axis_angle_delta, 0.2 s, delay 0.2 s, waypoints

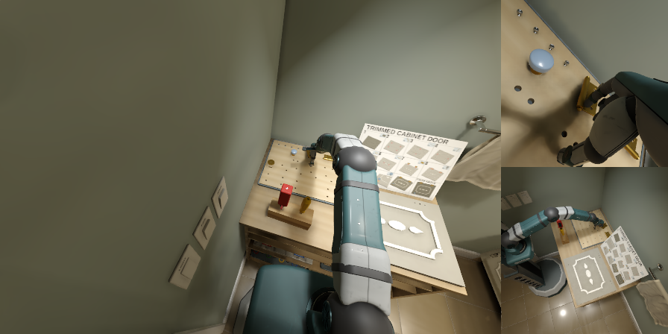R 775 61 39, -12 -1 -99, 99 7 -12, 49, tips 15 4 124, 15 91 125, 6 43 74. Base. Camera 13 194 837, 60 18 -78, 28 -96 0

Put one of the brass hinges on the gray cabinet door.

position: 1.3 1.7 0.0; rotation: 0.30 0.65 0.70 0.1; gripper: 4.8; thumb: 0.0 0.0 0.0; index: 0.0 -0.2 0.1; middle: 0.0 0.0 0.0
base: 0.0 0.0 0.0
